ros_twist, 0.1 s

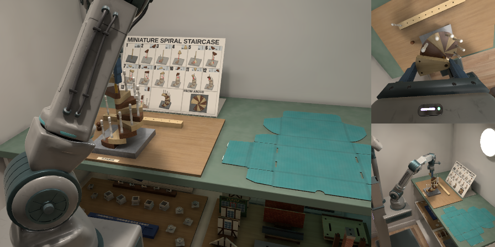R 509 88 227, 0 1 -100, -31 -95 -1, 81. Camera -319 -363 511, 87 22 -44, 23 -97 -3

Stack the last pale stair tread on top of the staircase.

twist: {linear: {x: -0.001, y: 0.003, z: -0.034}, angular: {x: 0.00, y: 0.00, z: 0.00}}
gripper: {position: 0.071}
